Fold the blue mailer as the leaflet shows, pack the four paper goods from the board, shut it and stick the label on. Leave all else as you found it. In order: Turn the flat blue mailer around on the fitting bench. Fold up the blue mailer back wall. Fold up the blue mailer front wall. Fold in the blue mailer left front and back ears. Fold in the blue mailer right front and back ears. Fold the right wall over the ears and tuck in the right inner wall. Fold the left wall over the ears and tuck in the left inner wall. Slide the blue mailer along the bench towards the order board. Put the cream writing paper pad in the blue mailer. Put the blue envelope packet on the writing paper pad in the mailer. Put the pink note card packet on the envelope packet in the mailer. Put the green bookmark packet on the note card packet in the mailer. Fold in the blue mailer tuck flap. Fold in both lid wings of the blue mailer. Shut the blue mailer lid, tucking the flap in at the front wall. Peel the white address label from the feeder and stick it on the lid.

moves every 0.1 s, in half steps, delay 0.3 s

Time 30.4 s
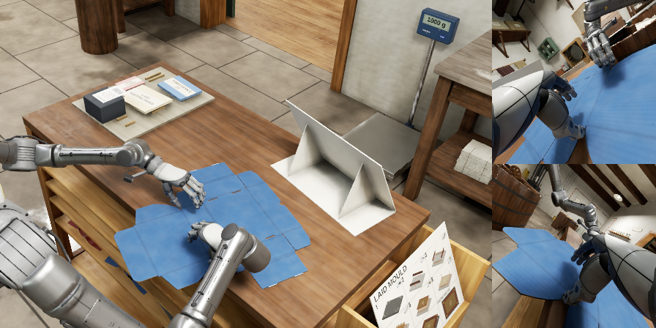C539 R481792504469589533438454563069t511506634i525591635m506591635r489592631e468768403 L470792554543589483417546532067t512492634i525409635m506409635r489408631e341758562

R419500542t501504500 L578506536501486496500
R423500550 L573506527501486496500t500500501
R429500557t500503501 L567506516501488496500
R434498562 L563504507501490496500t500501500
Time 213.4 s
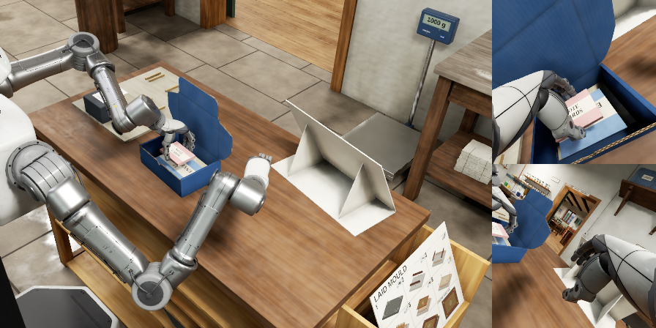C539 R520753540511584554517445582064t512511634i525591636m506591636r488591631e454783464 L457782603506600496426501433069t511493634i525408635m507408635r489408632e373715651

Lt500500501i500500501m500501500r500500501
Lt500501500i500499500m500499500r500499500
Lm500499500
Li500499500m500498500r500499499
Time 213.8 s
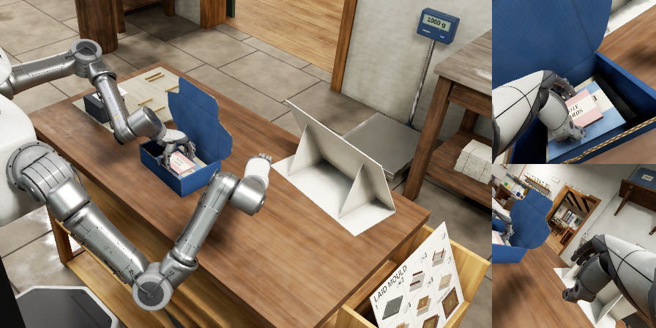C539 R520753540511584554517445582064t512511634i525591636m506591636r488591631e455783464 L457790603506600496426502433069t511494634i525408636m507408635r489408632e373720650

Lt500500499i500498500m500498500r500498500
Lt499504500i500495500m500493500r500494500
Lt499506500i500493499m500490500r500493500
Lt499503500m499490500
Lt500499500i500498500m499493500r499497500
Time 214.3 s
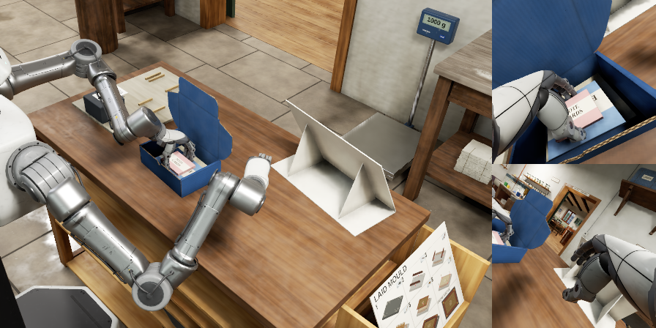C539 R520753540511583554517445582064t512511634i525591636m506591636r488591631e455783464 L457790603506600496426502433073t511496634i525406636m507407635r489406631e373721650

hold
hold
Lm500499501
Lm500500501
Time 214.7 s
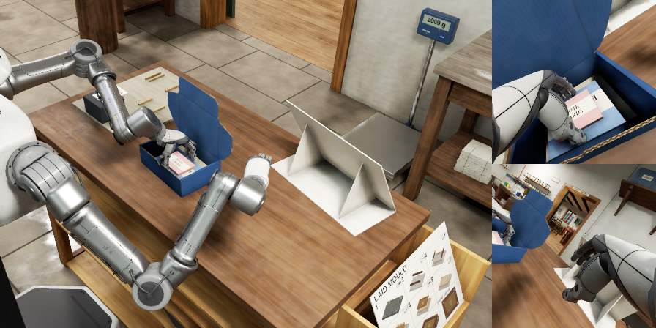C539 R520753540511583554517445582064t512511634i525591636m506591636r488591631e455783464 L457790603506600496426502433086t510500634i525399635m506397635r489399631e373721650

Lm500501501
Lm500502500
hold
Lm500502500
Lm500503500
L496486499
L495460497m501503501
L492426500m500501500
L484400501e489434506
L461408519t500503500i500497500m500497500r500497500
